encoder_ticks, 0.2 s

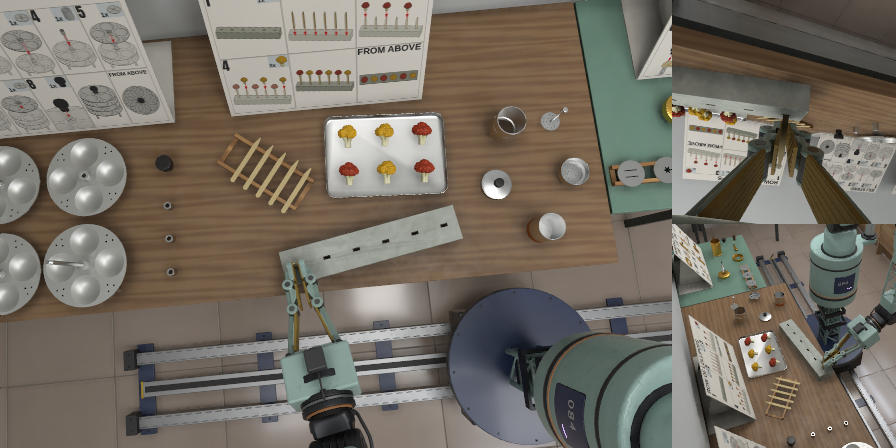R joints 4 56 129 74 -66 5, 650 -341 899, 15 -89 -42, 99 17 0, 9. Torso joints 157. Base. Camera 578 -310 1807, -1 -13 -99, -99 10 0
2093,2682,3514,2893,1295,2106,9,157,0,0,2048

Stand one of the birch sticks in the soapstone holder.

2093,2681,3514,2893,1296,2106,19,157,0,0,2048
